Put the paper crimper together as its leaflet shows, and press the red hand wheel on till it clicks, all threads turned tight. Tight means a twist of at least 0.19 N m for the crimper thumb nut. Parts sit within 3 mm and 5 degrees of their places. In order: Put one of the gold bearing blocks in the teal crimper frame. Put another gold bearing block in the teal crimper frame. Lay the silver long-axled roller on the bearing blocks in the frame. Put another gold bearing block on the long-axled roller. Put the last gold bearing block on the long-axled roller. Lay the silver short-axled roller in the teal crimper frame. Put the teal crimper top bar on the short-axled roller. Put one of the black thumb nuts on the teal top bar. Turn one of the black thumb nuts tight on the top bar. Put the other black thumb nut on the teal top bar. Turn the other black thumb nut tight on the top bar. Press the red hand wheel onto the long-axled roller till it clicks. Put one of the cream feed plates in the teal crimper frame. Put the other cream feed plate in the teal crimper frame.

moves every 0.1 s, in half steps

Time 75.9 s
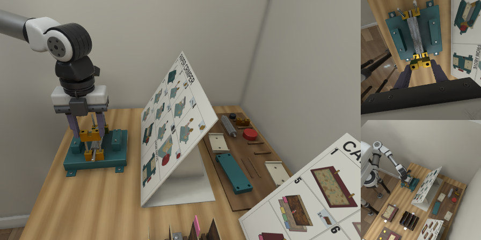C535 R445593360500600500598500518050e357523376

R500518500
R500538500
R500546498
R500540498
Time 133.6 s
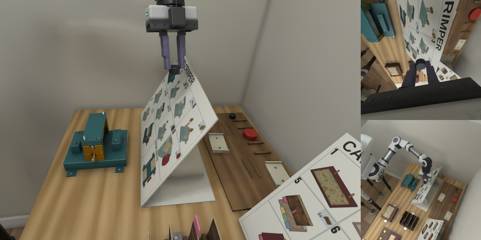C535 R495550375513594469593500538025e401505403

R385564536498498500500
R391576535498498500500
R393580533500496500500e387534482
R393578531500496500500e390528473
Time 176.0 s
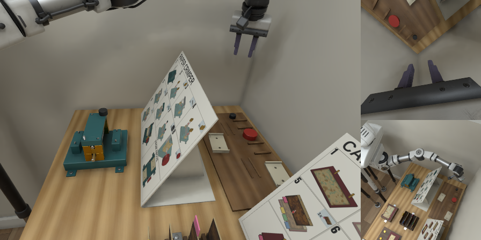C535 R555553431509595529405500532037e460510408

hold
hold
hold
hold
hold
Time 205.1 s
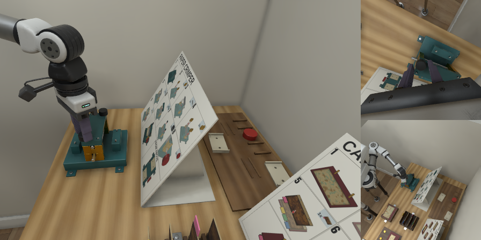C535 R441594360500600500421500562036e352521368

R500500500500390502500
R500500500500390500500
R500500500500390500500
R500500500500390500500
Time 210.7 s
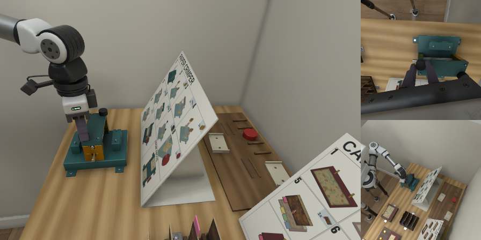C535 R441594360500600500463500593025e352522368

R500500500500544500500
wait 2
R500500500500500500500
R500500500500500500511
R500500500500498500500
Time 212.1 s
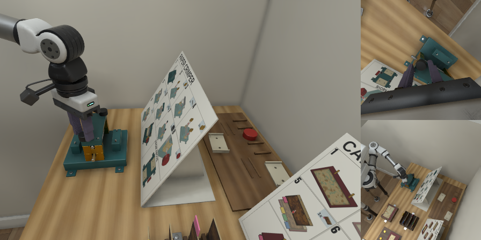C535 R441594361500600500411500545036e352521368

R500500500500390502500
R500500500500390500500
R500500500500390500500
R500500500500390500500
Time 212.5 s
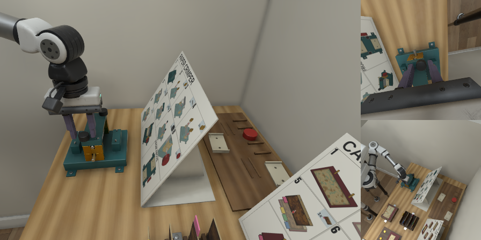C535 R441594360500600500405500469036e352519368

R500500500498390500500
R500500500498390500500e498500498
R500500500500390500500
R500500500500390500500
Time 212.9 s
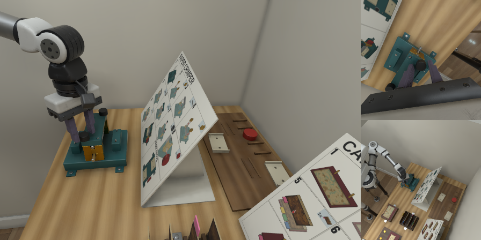C535 R441594361500600500454500411036e352518367

R500498500500392500500
R500500500500390500500
R500500500500390502500
R500500500500390500500
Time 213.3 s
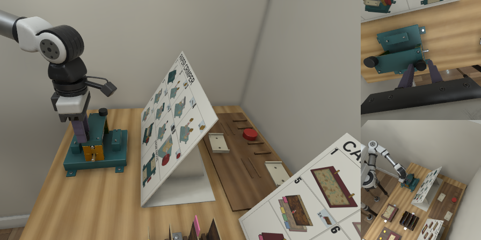C535 R441594360500600500529500404036e353515367

R500500500500390500500
R500500500500390500500e500496500
R500500500498390500500
R500500500500390500500
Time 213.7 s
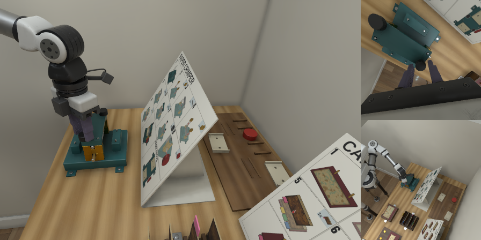C535 R441594360500600500588500453036e353514367

R498500500500390502500
R500500500500392502500
R500500500500390500500
R500500500500390500500
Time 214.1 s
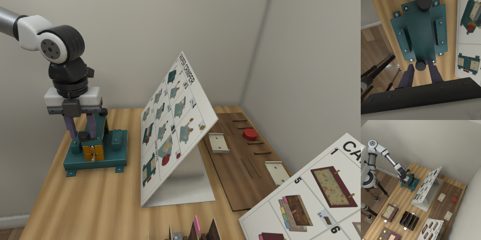C535 R441594360500600500596500528036e354511367

R500500500500392500500
R500500500500406500500
R500500500500426500478
R500500500500458500500
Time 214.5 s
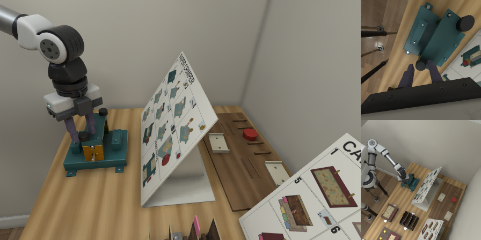C535 R441594360500600500559500581036e355509367

R500500500500490500500e498506500
R500500500500526500500
R500500500500554500500
R500500500500580500500
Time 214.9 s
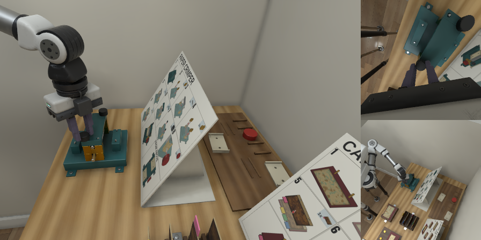C535 R441594360500600500568500574025e354510367

R500500500500600500500
R500500500500608500500
R500500500500610500500
R500500500500610500500e495518503
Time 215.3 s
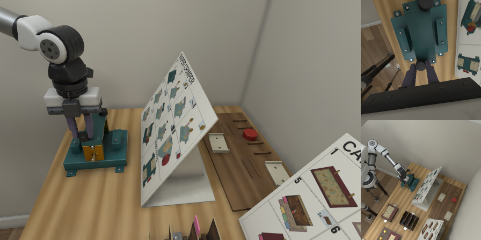C535 R441594360500600500600500510025e354512367

R502500500500610500500
R502500500500610500500
R502500500500610498500
R502500500500610498500
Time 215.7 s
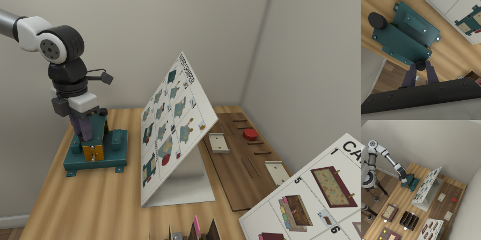C535 R441594360500600500578500437025e353514367

R502500500500610498500
R502500500500610498500
R502500500500610498500e496514499
R502500500500610498500
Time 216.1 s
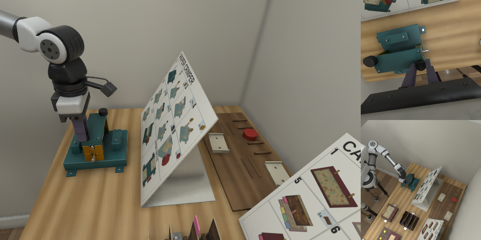C535 R440594360500600500511500401025e353516367

R502500500500610498500
R502500500500610500500
R502500500500610500500
R502500500500610498500e498512500
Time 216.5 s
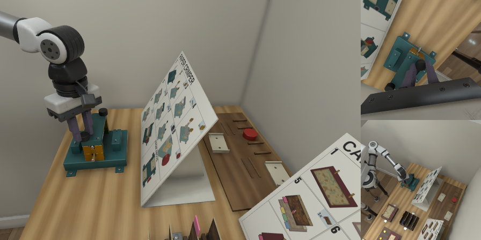C535 R440594360500600500438500421025e353517368

R502500500500610498500
R502500500500610498500
R502500500500610498500
R502500500500610498500
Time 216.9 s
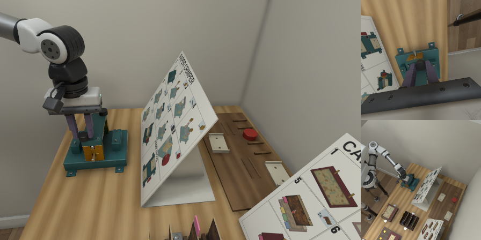C535 R441594361500600500401500487025e352519368

R502500500500610498500e496516501
R502500500500610498500
R500500500500610498500
R500500500500610498500
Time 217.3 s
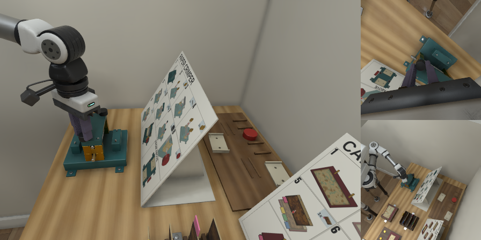C535 R441594360499600500420499561025e352521368

R500500500500608498500
R500500500500594498500
R500500500500576498500e498512498
R500500500498544500500
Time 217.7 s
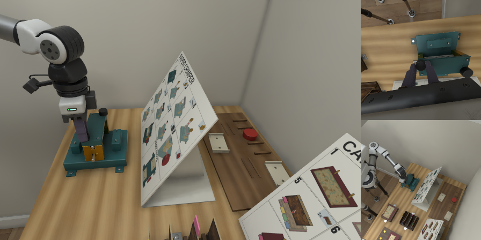C535 R441594360500600500475499597025e352522368

R500500500498518500500
hold
hold
R500500500500498500511
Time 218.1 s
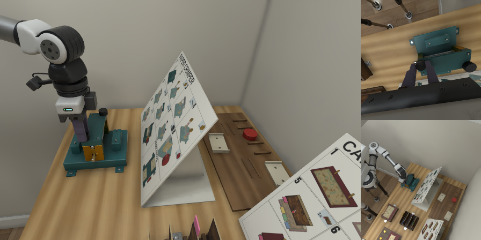C535 R441594360500600500483500598025e352522368

R500500500500492500500
R500500500500470500500
R500500500500446500500
R500500500498420500500
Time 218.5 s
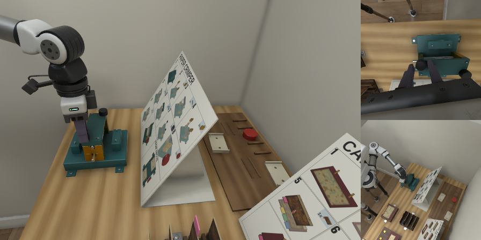C535 R441594360500600500458500591036e352522368

R500500500498402500500
R500500500500394500500
R500500500500392500500
R500500498500390500500
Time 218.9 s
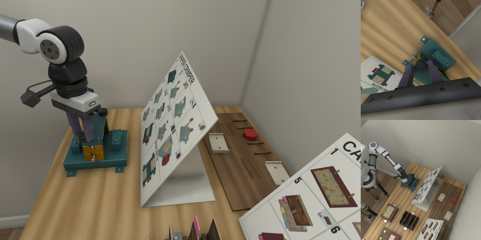C535 R441594360500600500407500537036e352521368

R500500500500390500500
R500500500500392502500
R500500500498392500500
R500500500498392500500
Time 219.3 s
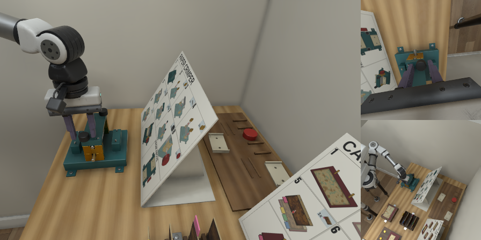C535 R441594360500600500408500462036e352519368

R500498500500390500500e500502500
R502498500500390500500
R502500500500392500500
R500502500500392500500
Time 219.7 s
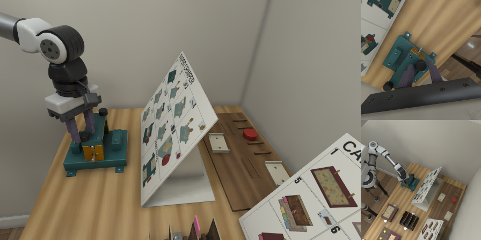C535 R441594361500600500460500408036e352518368

R500500500500392500500
R500500500498392500500
R500500500498390500500
R498500500500390502500
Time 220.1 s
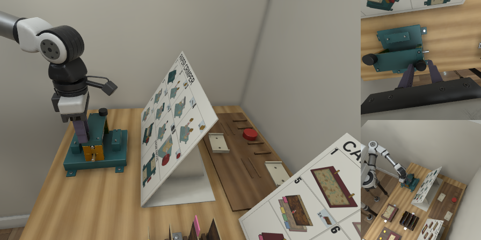C535 R441594361500600500536500407036e352517367

R498500500500394502500
R500500500500406500500
R500500500500424500478
R500500500500458500500
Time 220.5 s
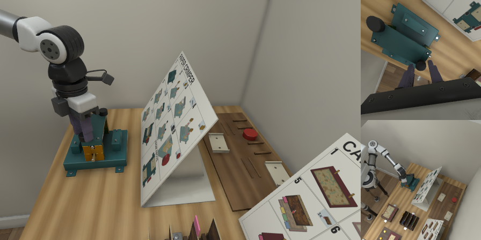C535 R441594360500600500583500444035e353515367

R500500500500492500500
R500500500500526500500
R500500500500554500500
R500500500500584500500
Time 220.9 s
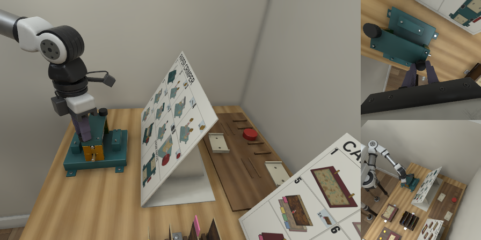C535 R441594360500600500567500426025e353515367

R500500500500604500500
R500500500500614498500e496516499
R500500500500616498500
R500500500500616498500
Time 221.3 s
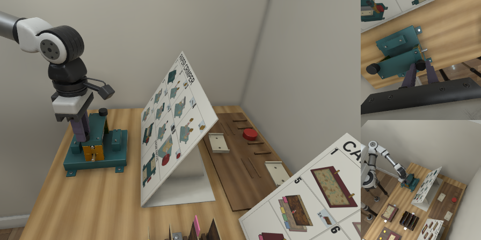C535 R441594360500600500494500400025e352517367

R500500500500614500500
R500500500500614500500
R502500500500616498500
R502500500500616498500e498510500
